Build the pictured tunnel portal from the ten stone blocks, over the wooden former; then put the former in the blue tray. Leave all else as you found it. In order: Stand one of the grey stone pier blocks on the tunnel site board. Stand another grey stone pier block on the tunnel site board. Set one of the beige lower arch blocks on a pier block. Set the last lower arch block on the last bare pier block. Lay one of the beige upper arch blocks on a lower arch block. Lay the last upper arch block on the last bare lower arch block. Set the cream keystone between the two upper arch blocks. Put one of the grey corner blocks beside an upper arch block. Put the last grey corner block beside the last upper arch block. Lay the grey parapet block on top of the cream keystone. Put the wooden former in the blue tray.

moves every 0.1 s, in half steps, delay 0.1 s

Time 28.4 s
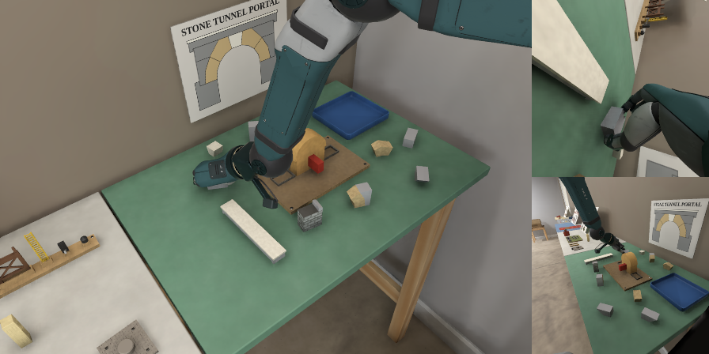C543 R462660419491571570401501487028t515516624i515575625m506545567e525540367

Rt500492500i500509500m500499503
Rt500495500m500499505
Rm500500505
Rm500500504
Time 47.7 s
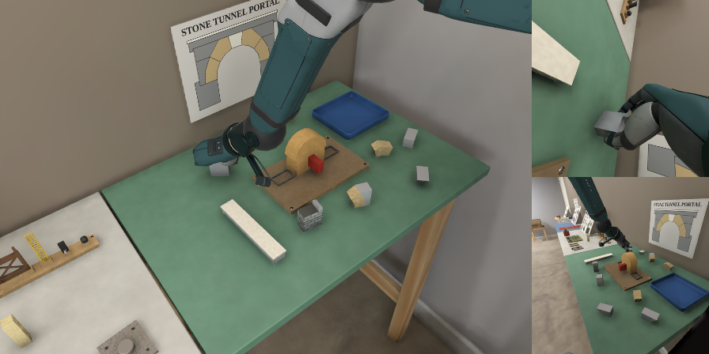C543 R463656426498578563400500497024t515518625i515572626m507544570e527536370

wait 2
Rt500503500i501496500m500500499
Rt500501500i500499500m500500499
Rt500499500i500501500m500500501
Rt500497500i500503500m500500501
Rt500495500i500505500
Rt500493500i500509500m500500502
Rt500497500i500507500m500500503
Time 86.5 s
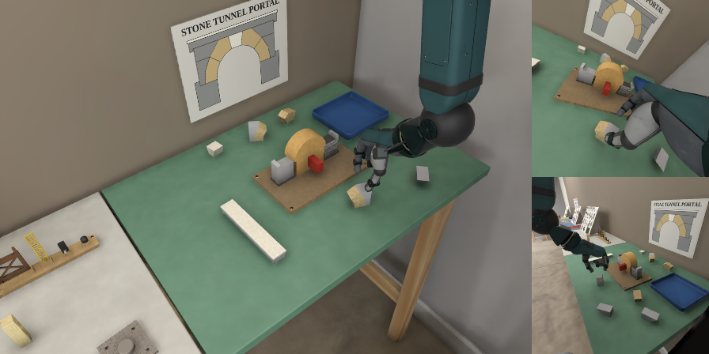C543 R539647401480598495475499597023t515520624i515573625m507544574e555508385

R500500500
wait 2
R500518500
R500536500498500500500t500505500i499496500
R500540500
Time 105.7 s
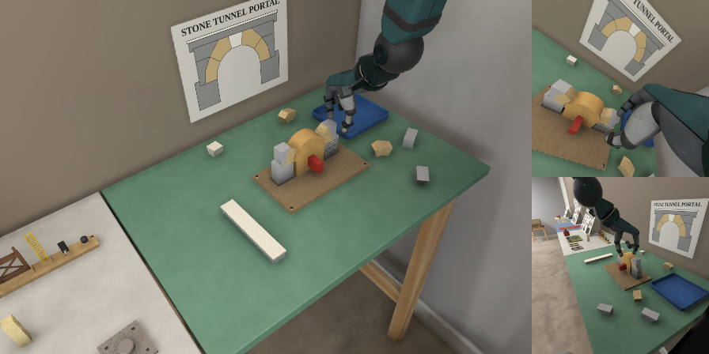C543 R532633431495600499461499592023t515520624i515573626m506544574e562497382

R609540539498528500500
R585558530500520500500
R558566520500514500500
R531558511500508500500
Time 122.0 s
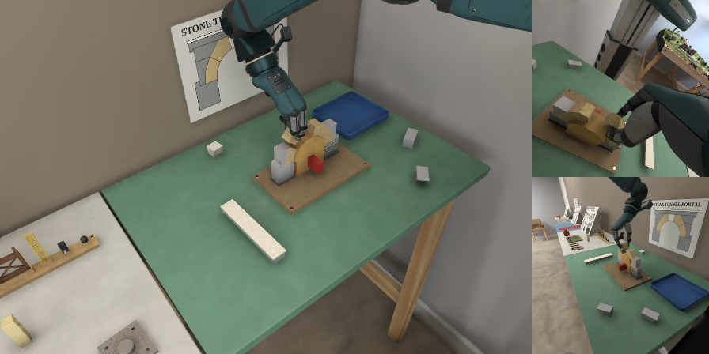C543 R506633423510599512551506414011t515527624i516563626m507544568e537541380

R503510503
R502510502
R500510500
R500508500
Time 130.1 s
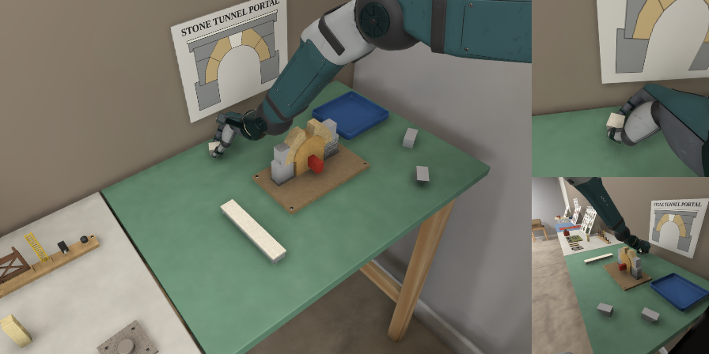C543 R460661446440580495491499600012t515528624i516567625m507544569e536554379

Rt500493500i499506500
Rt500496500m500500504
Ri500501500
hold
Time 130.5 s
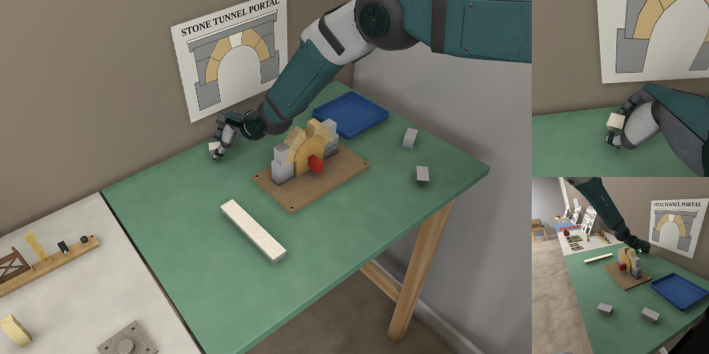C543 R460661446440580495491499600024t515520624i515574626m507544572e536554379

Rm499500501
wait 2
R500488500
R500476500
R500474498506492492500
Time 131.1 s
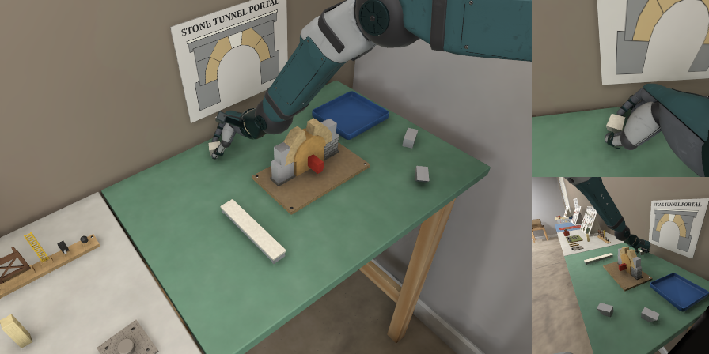C543 R459659446440580495491499600024t515520624i515574626m506544574e536553379

R498478498515482484500
R495482497527468473500
R493484497536460467500
R495486495539454463500
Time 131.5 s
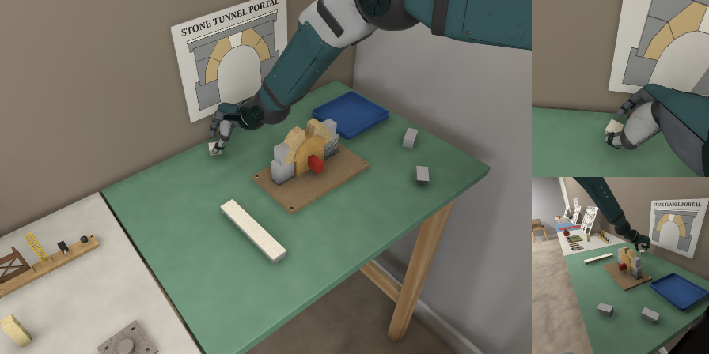C543 R459655446453588498473488596024t515520624i516574626m506544574e535548379

R495486495542452460500t501498500i500502500
R492486494544450459500
R492488494545450461500t500498500
R494490491545452461500t500499500
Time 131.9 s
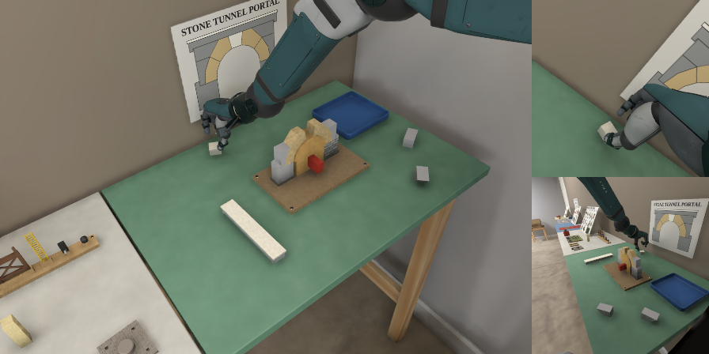C543 R459653446477596515437474573026t515519624i516576626m506544574e534545378

R494490491544452459500
R494490493544452459500
R496492493545452461500
R496494491545452461500
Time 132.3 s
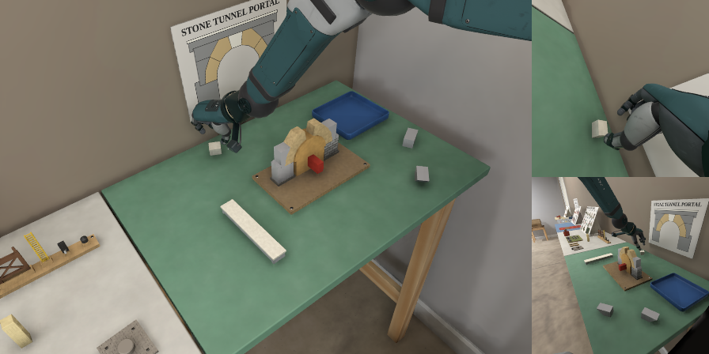C543 R459651445495591541410478538027t515518624i516576626m506544574e532542376

R498496490545454463500
R499502494538462469500
R499510496530472477500
R500518498517482486500
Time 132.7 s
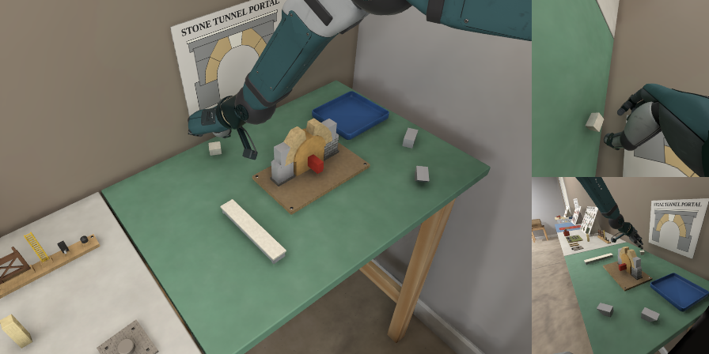C543 R459650445499576565400495504027t515518624i516576626m506544574e531541374

R500520498507492494500
R500514498
R500506500500500500500
hold
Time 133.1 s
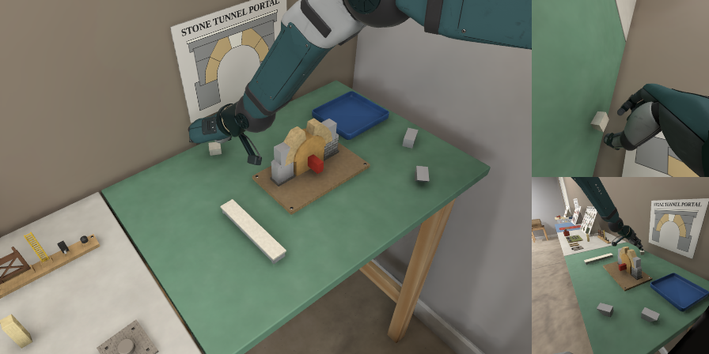C543 R459653444499572569400500498027t515518624i516576626m506544574e530545374

hold
hold
R500512500496502499500
R500524502492504500500t500505500i500495500
R500530502494504499500
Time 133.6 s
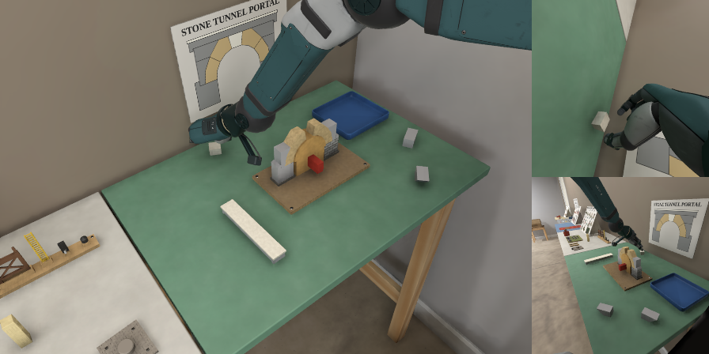C543 R459654444499573568400500499027t515518624i516576626m506544574e530546374

R498528502t500505500i500495500
R500518500t500505500i500494500
Rt500504500i500494500
Rt500504500i500494500
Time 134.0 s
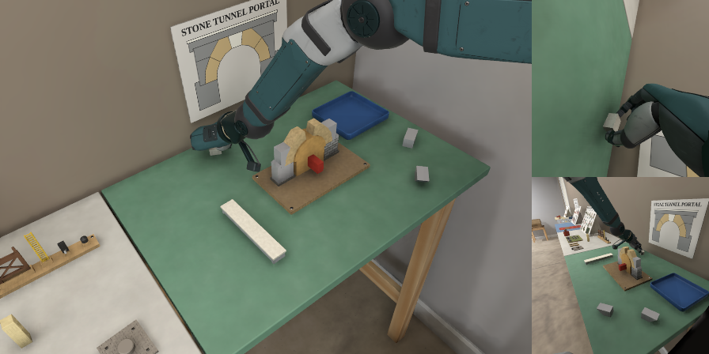C543 R459660445501575566400500501019t515523625i516571626m506544574e531552374

Rt500505500i500494500
Rt500501499i500497499
Rt500504499i500495499m500500498
Rm500500497
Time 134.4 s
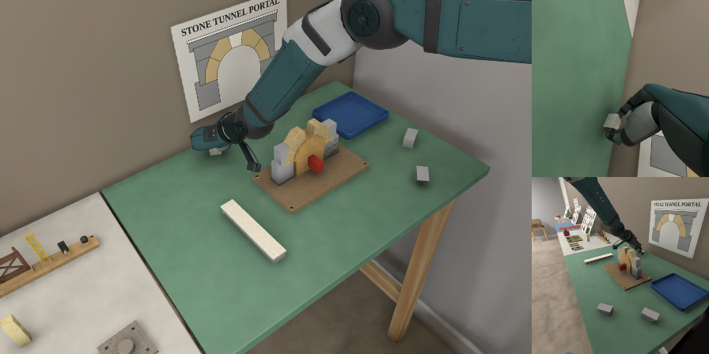C543 R459660445501575566400500501014t515526625i516566626m506544574e531551374

R498500500492504502500t500506499i500494499
R498500502484512502500t500506499m500500497
R497498507470522503500
R498496509460532505500
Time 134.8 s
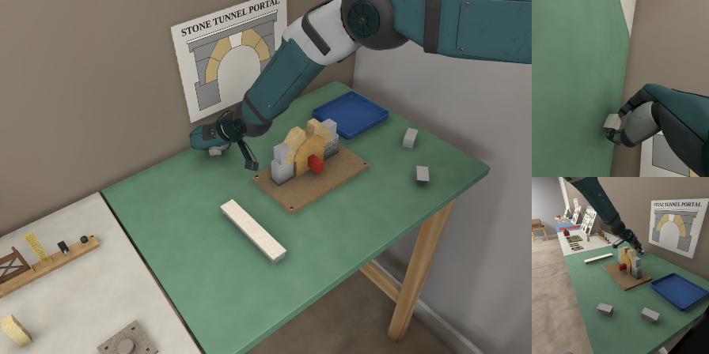C543 R459660445502578562400500504014t515526624i515565626m506544571e531552374

R498496509455540508500
R500498508453546511500
R502498508456552516500
R502498508459554519500
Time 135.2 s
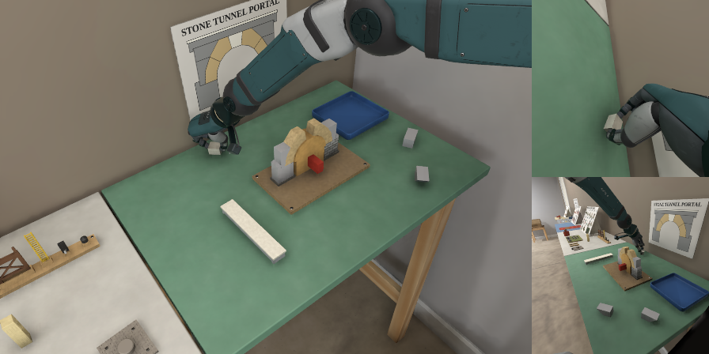C543 R459660445511594533405500532014t515526624i515566626m506544570e532555375

R502500508464554520500m500500499
R504500507466556524500
R505500505471554527500
R505500505475550526500
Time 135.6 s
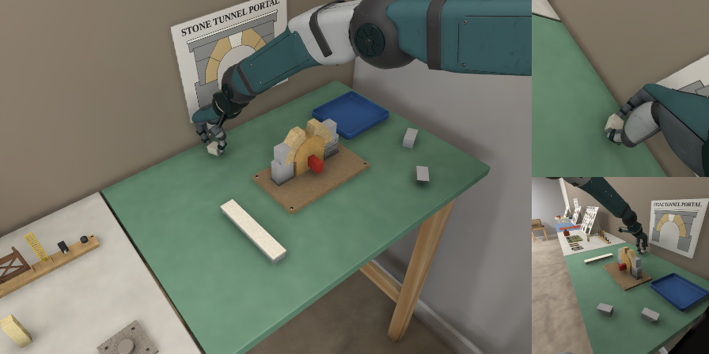C543 R459660446503600503425500566014t515526624i515566626m506544569e534559376

R505502503482538520500
R504502501491524514500
R502506502495510507500
R500508500498504502500
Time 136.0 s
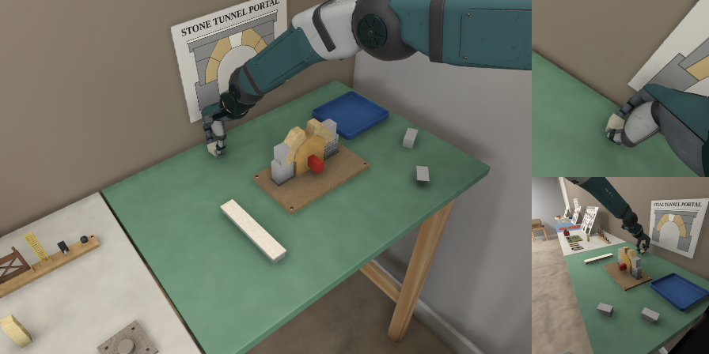C543 R459659446486599491446500584014t515526624i515565626m506544569e535557377

R500510500
hold
R502490500
R502468500501496496500
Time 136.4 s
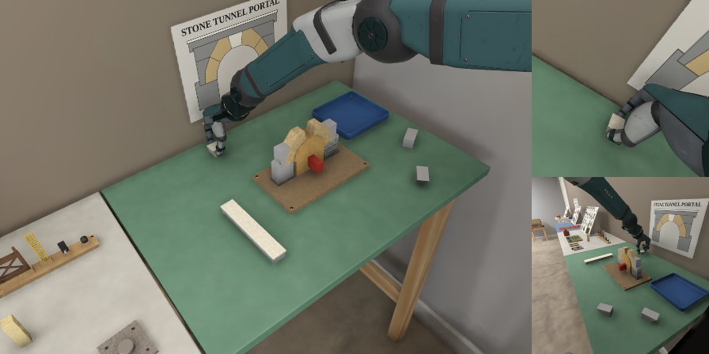C543 R459660446485598491448500585013t515526624i515565626m506544569e535558377

R507446496503484485500
R515434493504468472500
R524434488505452460500
R529442485504440454500
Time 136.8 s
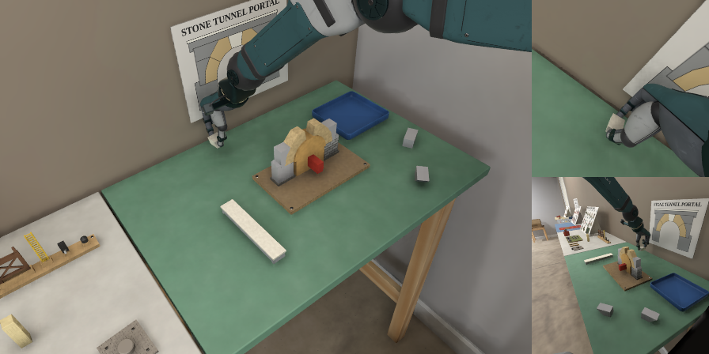C543 R461651445496600491439504579014t515526624i515565626m506544569e534547378

R533452482502434452500
R535458482500432455500
R535462482497428458500
R535466482493426459500
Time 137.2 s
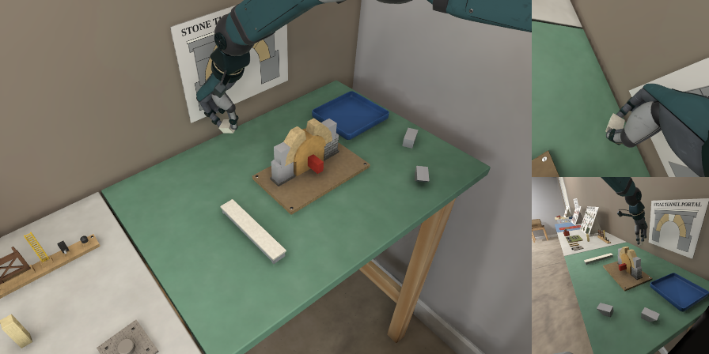C543 R469641443530595500415526546014t515526624i515565626m506544569e534539378

R535470484492426463500
R537472483488426466500
R539474481485426469500
R539474481481424471500
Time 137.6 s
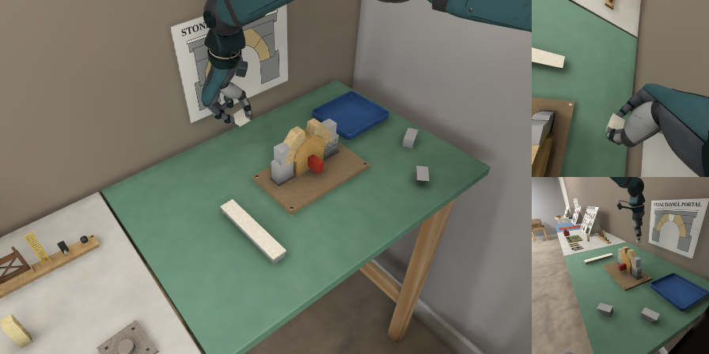C543 R477634440550585517414551497014t515526624i515565626m506544569e534539378

R539474483480424474500
R541474483476426477500
R545474482473426479500
R546472484469426482500
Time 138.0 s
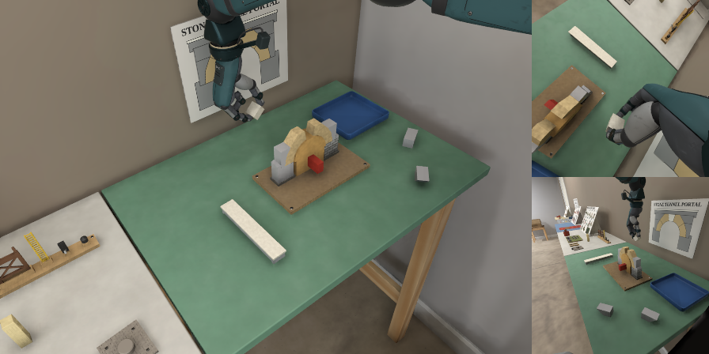C543 R485628437550579534440561448014t515526624i515565626m506544569e534540378

R547472483466426487500
R549472483463428490500
R554472484457430493500
R558476483454432496500
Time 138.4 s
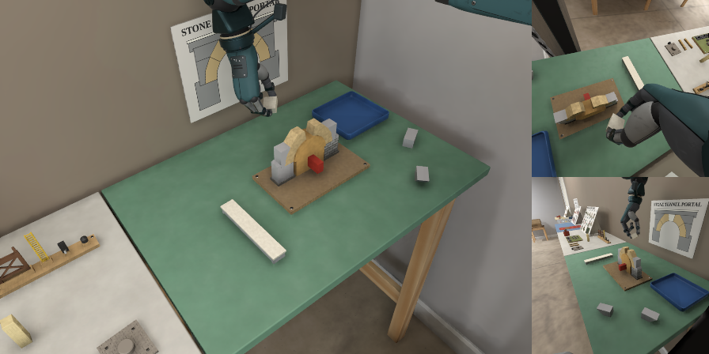C543 R495623434538584539483548414014t515526624i515565626m506544569e535536379

R562482484453436500500
R564492484452442505500
R556514485454450506500
R541534489461460507500
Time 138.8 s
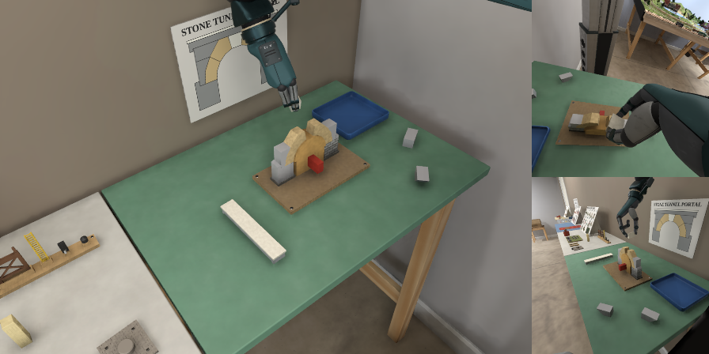C543 R507619430522595524526518405014t515526624i515565626m506544569e539533382

R521542493475476506500
R505536497488490503500
R500520498
R500508498
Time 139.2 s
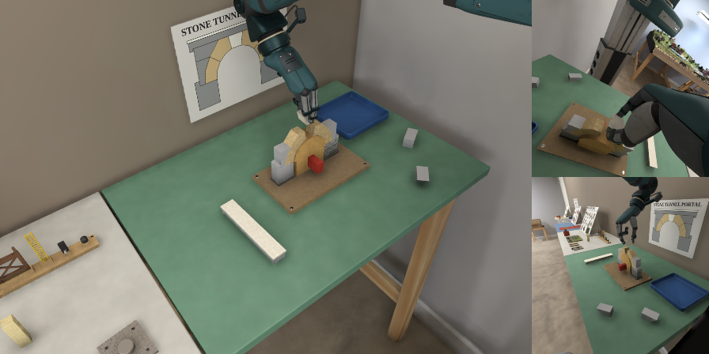C543 R512627428515599508544501410014t515526624i515565626m506544569e540542384

R500502498500500500500
hold
hold
R500498500
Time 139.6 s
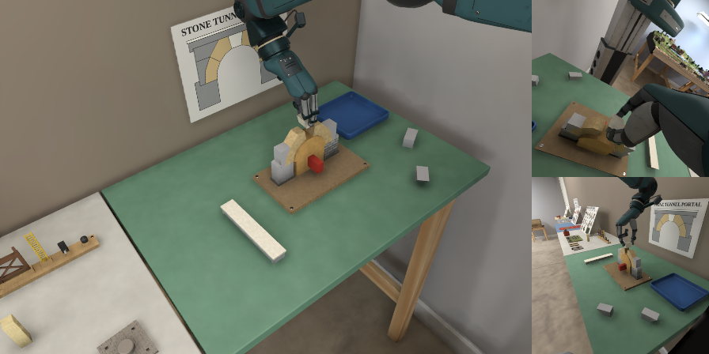C543 R512628428515599508544500410014t515526624i515565626m506544569e540543384

hold
hold
hold
R500504502497494505500
R503508503494490508500
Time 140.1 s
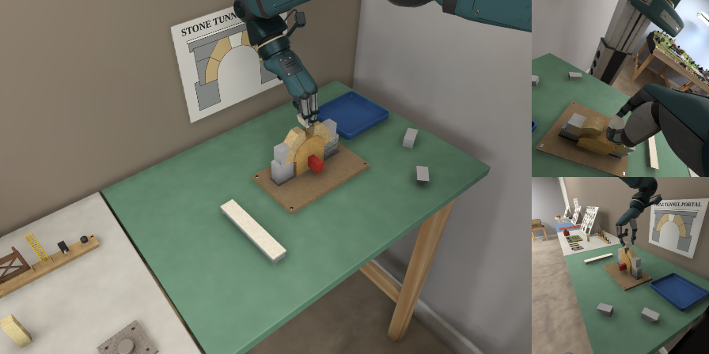C543 R512628428515599508544500410014t515526624i515565626m506544569e540543384

R503514503494490508500
R502516502495492505500
R500516500
R500514500
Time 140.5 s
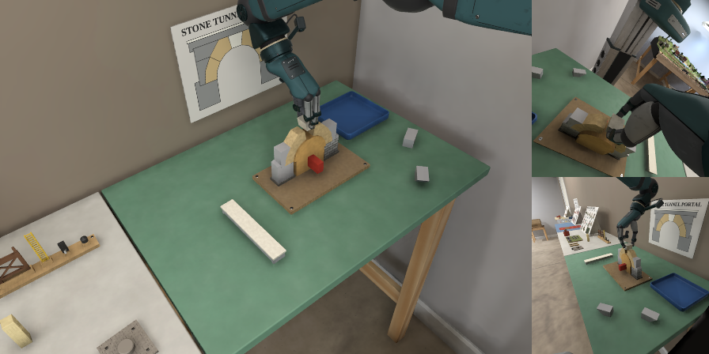C543 R513630429510599505550499414014t515526624i515565626m506544569e541545384

R500514500
R500512500
R500510498
R498508500
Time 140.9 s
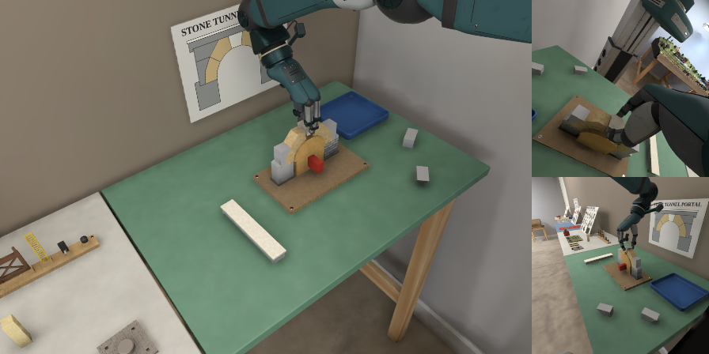C543 R513633428510599504551499414014t515526624i515565626m506544569e541549384

R498508500
R500506500
hold
hold
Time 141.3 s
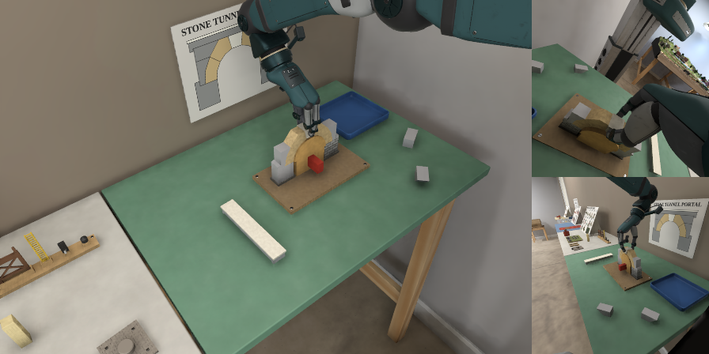C543 R512635428510599505551499414014t515526624i515565626m506544569e541551384

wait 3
Rt499503499i500497499
Rt501500500i500499500
Rt500498500i500502500
Rt500496500i500505500
Rt500491500i500511500m500500501
Rt500493500i500509500m500500502
Rt500497500i500505500m500499503
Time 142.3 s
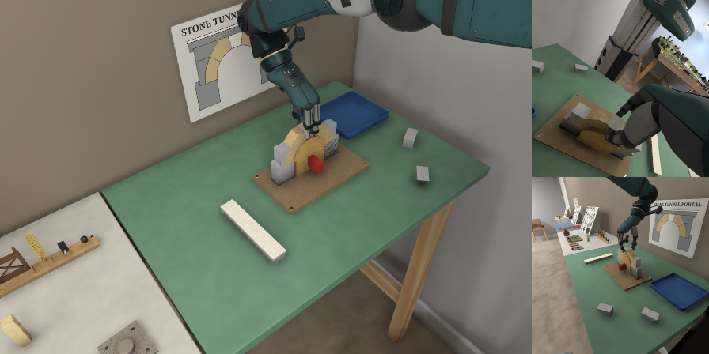C543 R512635428510599505551499414020t515522624i515570626m506544569e541551384

Ri500500499m500500504
hold
Rt500501500m500500503
hold
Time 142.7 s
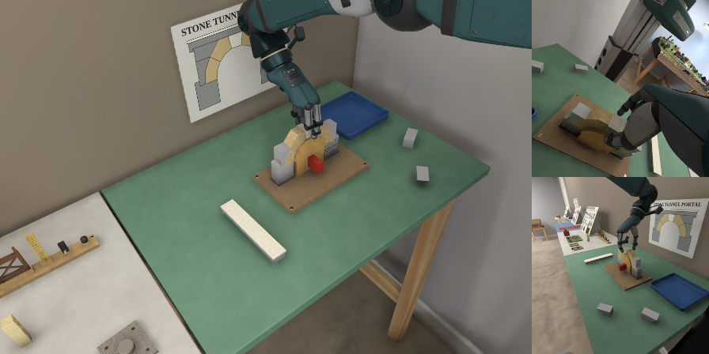C543 R512635428510599505551499414026t515518624i515575625m506543573e541551384

Rm500500501
hold
R500494500t500499500
R502482500
R514470497504504501500t500501500
R536464494513512501500t500501500
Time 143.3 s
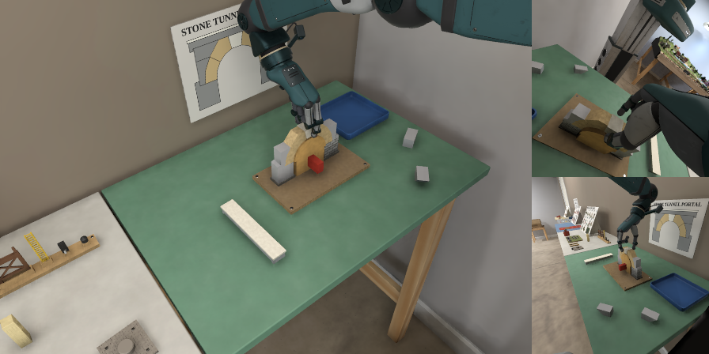C543 R513634428510599504551499414026t515519624i515575625m506543574e541549384

R555464488521522501500
R570468482531536501500
R579472478539548501500
R583476475544558502500
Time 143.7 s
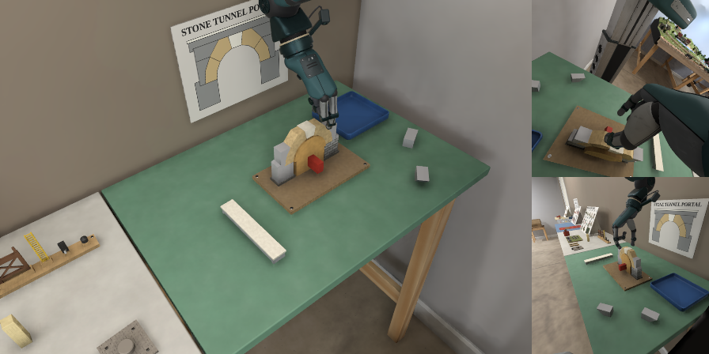C543 R522627427510598518536513408025t515519624i515575625m506543574e546520384

R581480476546562506500
R575482479545564510500
R569484480544566513500
R565488481540566515500
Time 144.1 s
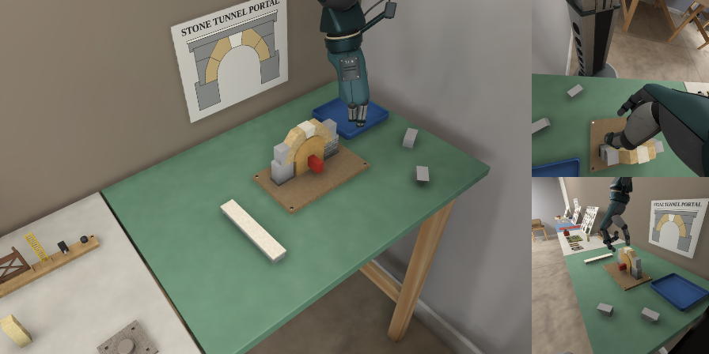C543 R539622423519588543494545411025t515519624i515575625m506543574e557495378

R564492484539566518500
R564498485537568520500
R563506488536568525500
R559516489535566527500
